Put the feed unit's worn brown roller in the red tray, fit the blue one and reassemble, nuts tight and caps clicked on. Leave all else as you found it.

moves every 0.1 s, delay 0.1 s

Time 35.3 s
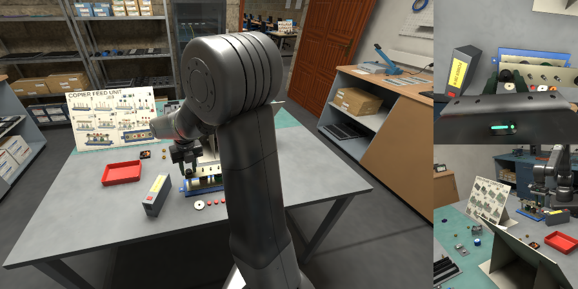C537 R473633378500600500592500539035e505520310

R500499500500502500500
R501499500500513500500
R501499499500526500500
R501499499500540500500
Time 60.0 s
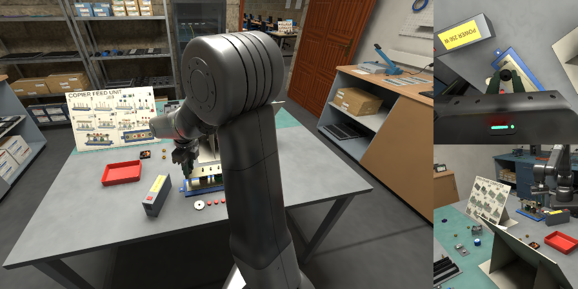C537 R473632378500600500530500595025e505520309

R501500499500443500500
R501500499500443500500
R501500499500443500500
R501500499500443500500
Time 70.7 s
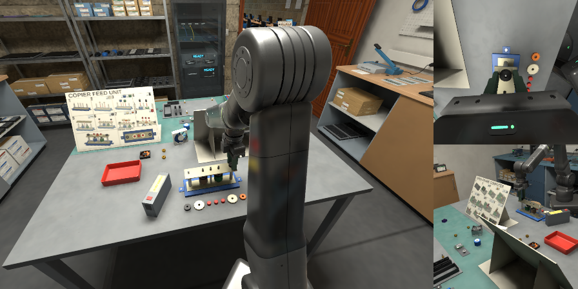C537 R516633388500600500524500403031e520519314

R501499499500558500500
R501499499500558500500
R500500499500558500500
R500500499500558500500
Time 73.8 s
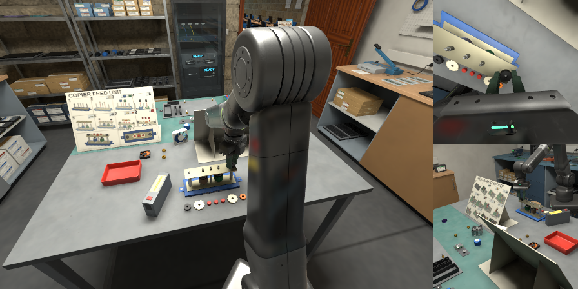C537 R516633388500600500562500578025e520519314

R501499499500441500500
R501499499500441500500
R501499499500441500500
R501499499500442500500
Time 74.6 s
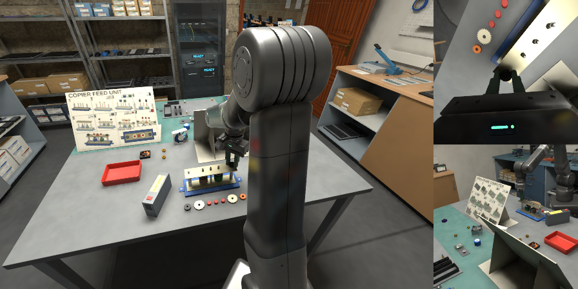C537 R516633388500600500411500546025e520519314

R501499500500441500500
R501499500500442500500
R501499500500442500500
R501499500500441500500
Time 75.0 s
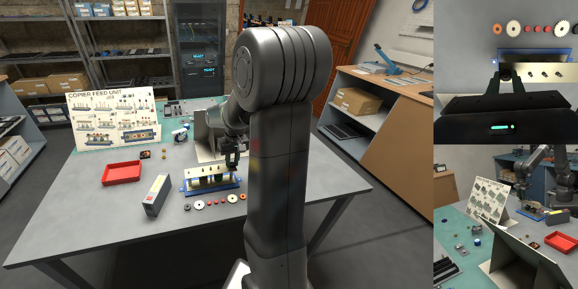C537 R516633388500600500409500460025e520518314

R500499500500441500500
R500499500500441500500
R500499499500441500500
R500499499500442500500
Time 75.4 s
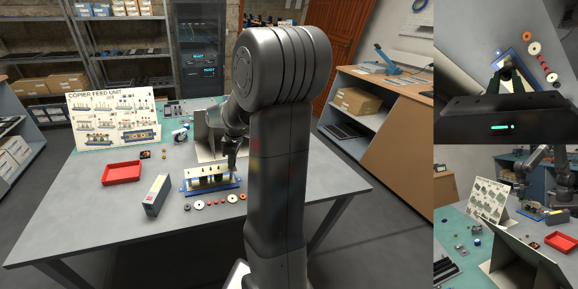C537 R516633388500600500474500403025e520519314

R500499499500442500500
R501499499500441500500
R501499499500441500500
R501499499500441500500
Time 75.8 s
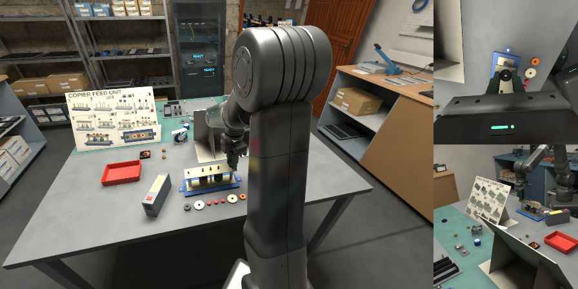C537 R516633388500600500559500419025e520519314

R500499499500443500500
R500499499500454500500
R501500499500467500510
R501500499500482500506
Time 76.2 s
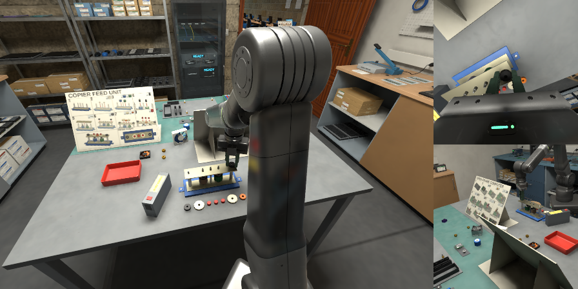C537 R516633388500600500599500487025e520519314

hold
hold
hold
R500499499
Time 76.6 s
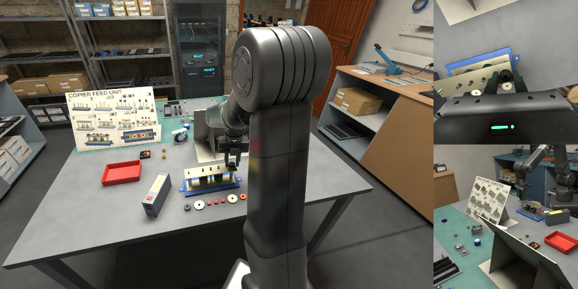C537 R516633388500600500600500503031e520519314

R500499499500502500500
R500499499500512500500
R501499499500525500500
R501499499500540500500
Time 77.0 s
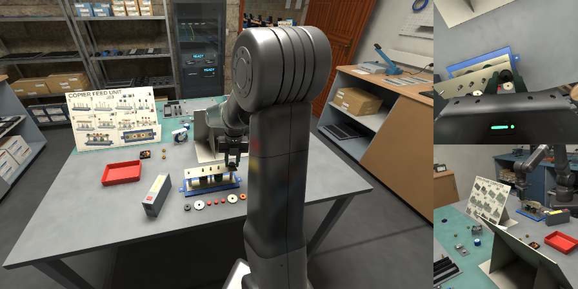C537 R516633388500600500600500495031e520519314

R501499499500552500500
R500500499500557500500
R500500499500559500500
R501499499500559500500
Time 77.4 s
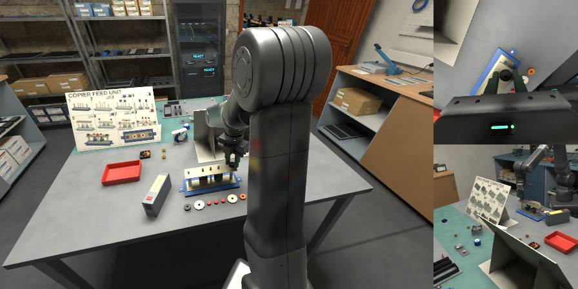C537 R516633388500600500572500430031e520519314

R501499499500558500500
R501499499500558499500
R500500499500558499500
R500500499500558500500
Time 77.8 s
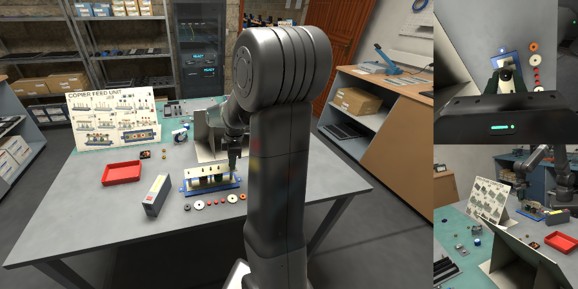C537 R516633388500600500491500400031e520519314

R501499499500558500500
R501499500500558500500
R500499500500558500500
R500500499500559500500
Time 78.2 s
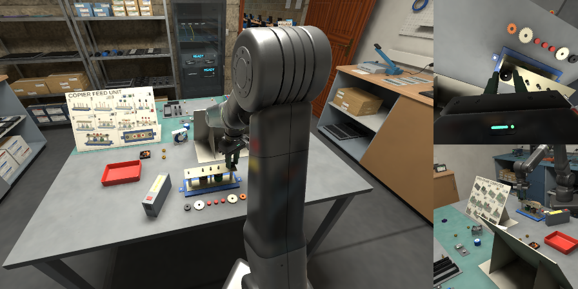C537 R516633388500600500417500444031e520519314

R500500499500559500500
R501499499500558500500
R501499499501558500500
R501499499501558500500
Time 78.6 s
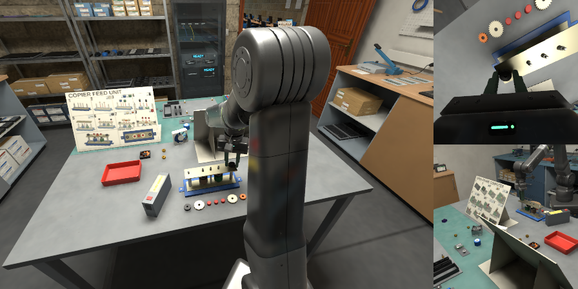C537 R516633388500600499404500529031e520519314

R500499499500558500500
R500499499500558500500
R500500499500558500500
R501500499500558500500
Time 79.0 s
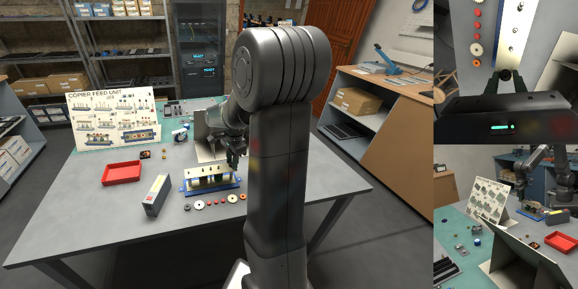C537 R516633388500600500461500592031e520519314

R501499499500559500500
R501499499501559500500
R501499499501556500500
R500500499500545500500
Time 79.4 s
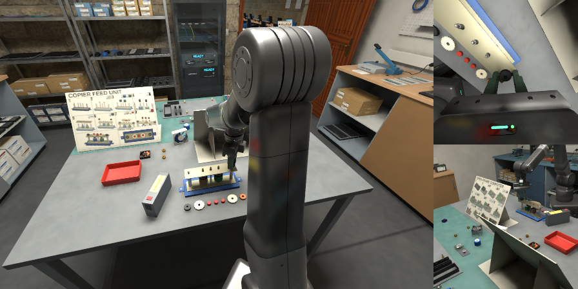C537 R516633388500600500548500588031e520519314

R500500499500533500469
R500499499500520500500
R501499499500509500500
R501499499500503500500
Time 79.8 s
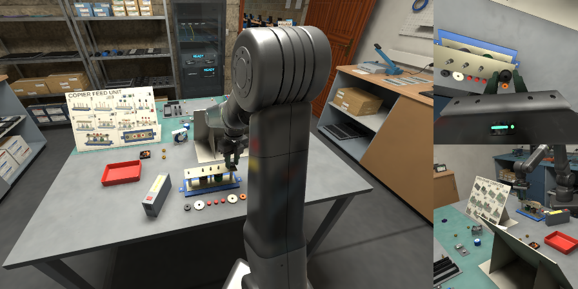C537 R516633388500600500585500552031e520519314

hold
hold
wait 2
R501500499500487500500
R501500499500473500500
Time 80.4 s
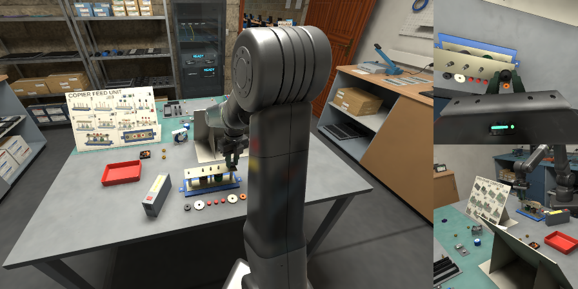C537 R516633388500600500587500550025e520519314

R501500499500459500500
R501500499500448500500
R501500499500442500500
R501500499500441500500
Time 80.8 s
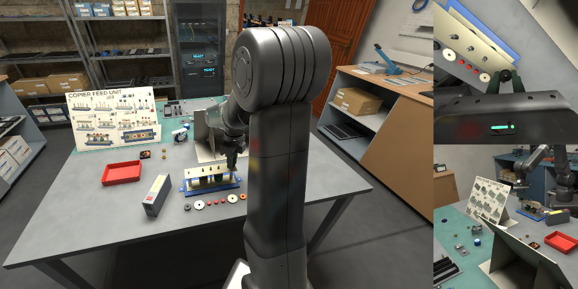C537 R516633388500600500545500589025e520519314

R501500499500442500500
R501500499500442500500
R501500499500441500500
R501500500500441500500
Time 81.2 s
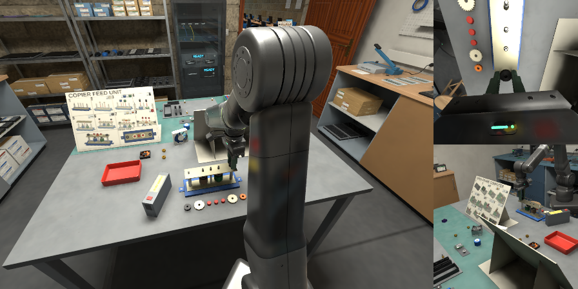C537 R516633388500600500459500591025e520518313

R501500500500441500500
R501500500500441500500
R501500500500441500500
R501500500500442500500
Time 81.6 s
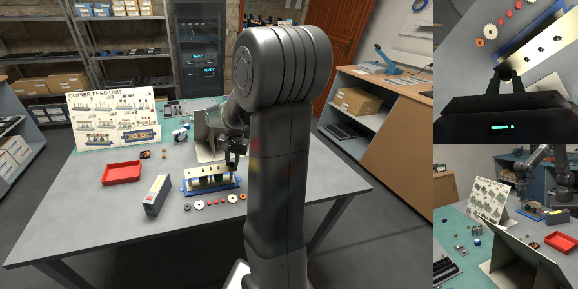C537 R516633388500600500403500524025e520518314

R501500500500442500500
R501500500500441500500
R500500500500441500500
R500500500500441500500
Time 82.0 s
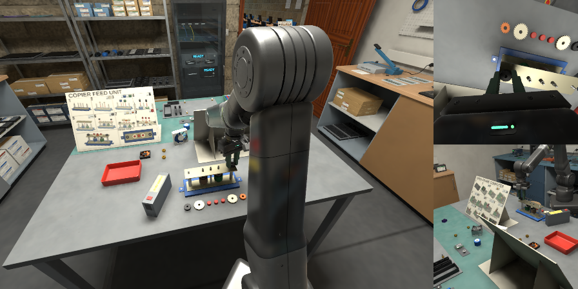C537 R516633388500600500420500440025e520518314

R500500500500441500500
R500500500500442500500
R500500499500442500500
R500500499500441500500
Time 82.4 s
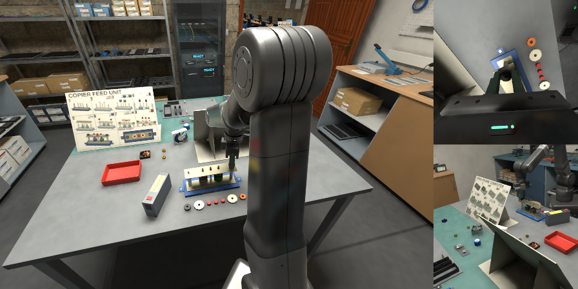C537 R516633388500600500496500400025e520518314

R500500499500441500500
R500500499500441500500
R500500499500441500500
R500500499500443500500
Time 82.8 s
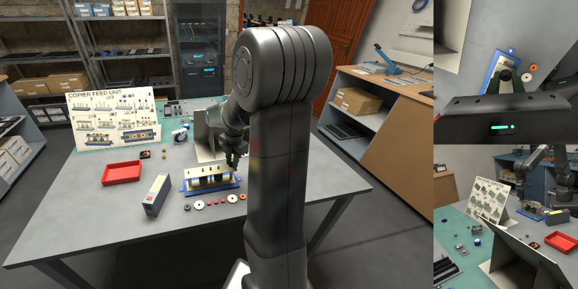C537 R516633388500600500576500435025e520519314

R501500499500454500500
R501500499500467500510
R501500499500482500506
hold
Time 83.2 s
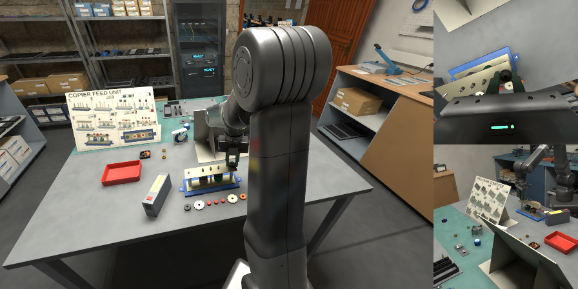C537 R516633388500600500600500498025e520519314

hold
hold
R500499499
R500499499500502500500
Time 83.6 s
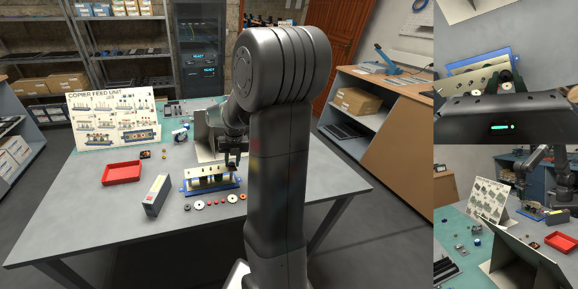C537 R516633388500600500600500504031e520519314

R500499499500512500500
R501499499501525500500
R501499499501540500500
R501499499500552500500
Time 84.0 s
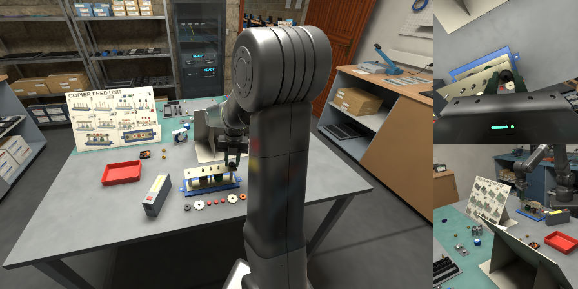C537 R516633388500600500599500484031e520518313

R500500500500558500500
R500500499500559500500
R500499499500558500500
R501499499500558500500
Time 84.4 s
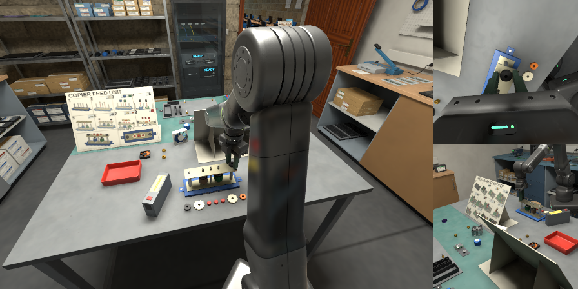C537 R516633388500600500554500416031e520518314

R501500499500558500500
R501500499500558500500
R500499499500558500500
R500499499500558500500
